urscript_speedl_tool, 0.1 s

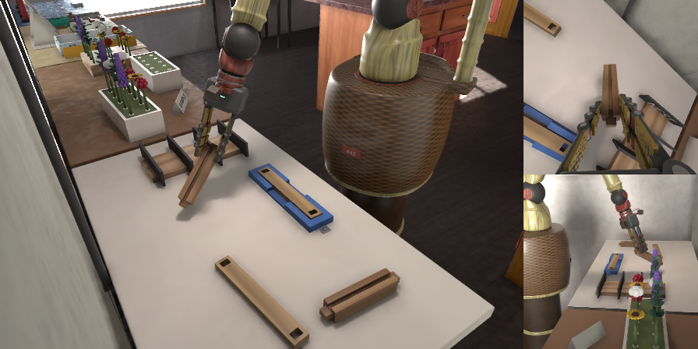R -153 489 835, -35 92 -15, -90 -29 33, 35. Base. Camera 628, -2 56 83, 100 4 0

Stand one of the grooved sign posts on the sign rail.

speedl(in_tool([-0.034, -0.042, -0.088, 0.09, -0.47, -0.56]), a=5)
rq_move(254)
set_base([0.000, 0.000, 0.00])
